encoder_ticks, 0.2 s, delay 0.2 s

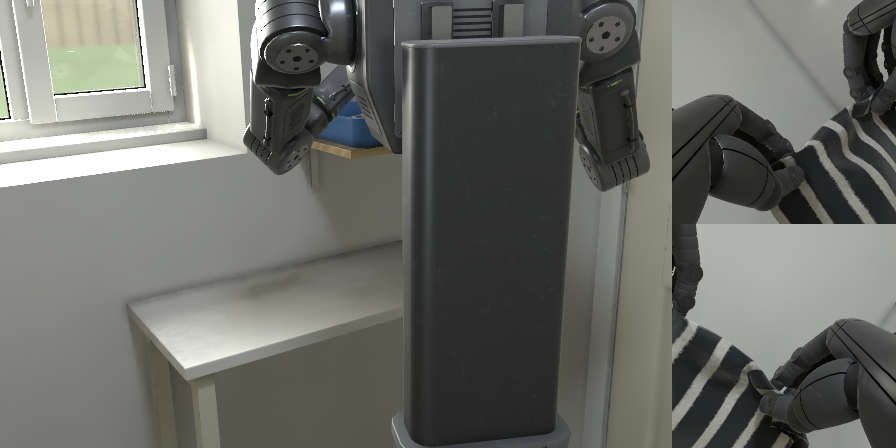R joints 26 26 -3 123 33 -57 10, 584 -200 1331, 69 27 -66, 65 16 74, 1, tips 16 34 104, 18 49 106, 3 47 106, -10 45 102, -23 42 92. L joints 48 7 -51 112 -7 -66 46, 565 -94 1331, 67 -32 -67, -63 23 -74, 0, tips 16 -38 102, 18 -50 105, 3 -48 105, -11 -44 102, -23 -46 92. Torso joints 937. Base. Camera -924 292 1420, 95 -13 -29, -14 -99 -3
2341,2343,2015,3449,2419,1397,2161,1,16,34,104,18,49,106,3,47,106,-10,45,102,-23,42,92,2598,2127,1472,3325,1966,1297,2572,0,16,-38,102,18,-50,105,3,-48,105,-11,-44,102,-23,-46,92,937,0,0,2048

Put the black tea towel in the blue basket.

2341,2342,2015,3453,2416,1394,2163,0,14,45,100,17,39,103,3,43,104,-11,44,101,-23,42,92,2596,2129,1473,3330,1966,1295,2572,0,15,-52,95,17,-38,100,3,-43,103,-11,-44,102,-23,-46,92,937,64,-88,2128
